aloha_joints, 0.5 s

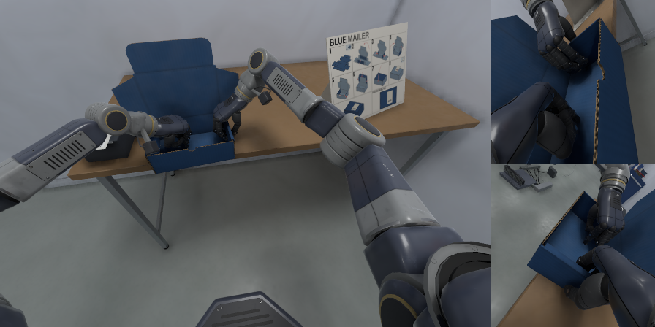R joints 8 87 -66 34 103 -89 -71, 610 -28 831, 0 0 -100, -12 99 0, 4, tips 16 39 123, 22 58 124, 5 58 123, -13 59 121, -27 58 109. L joints 45 85 -85 83 94 -46 -24, 602 117 816, 23 -8 -97, -55 81 -20, 0, tips 21 -44 81, 17 -50 125, 6 -44 74, -10 -40 66, -22 -38 60. Torso joints 380. Base. Head -8 48. Camera 111 -12 1240, 66 -10 -74, -14 -99 0
[0.779, 1.477, -1.476, 1.447, 1.638, -0.811, -0.420, 0.00, 0.021, -0.044, 0.081, 0.017, -0.050, 0.125, 0.006, -0.044, 0.074, -0.010, -0.040, 0.066, -0.022, -0.038, 0.060, 0.141, 1.519, -1.152, 0.593, 1.800, -1.553, -1.235, 0.04, 0.016, 0.039, 0.123, 0.022, 0.058, 0.124, 0.005, 0.058, 0.123, -0.013, 0.059, 0.121, -0.027, 0.058, 0.109, 0.380, 0.000, 0.000, 0.000, -0.144, 0.832]

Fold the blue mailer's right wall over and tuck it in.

[0.775, 1.464, -1.496, 1.438, 1.631, -0.818, -0.427, 0.00, 0.021, -0.044, 0.081, 0.017, -0.053, 0.125, 0.006, -0.044, 0.074, -0.010, -0.040, 0.066, -0.022, -0.038, 0.060, 0.137, 1.528, -1.145, 0.585, 1.806, -1.556, -1.235, 0.00, 0.019, 0.063, 0.112, 0.020, 0.043, 0.118, 0.005, 0.050, 0.120, -0.013, 0.057, 0.120, -0.027, 0.058, 0.109, 0.380, 0.000, 0.000, 0.000, -0.142, 0.832]
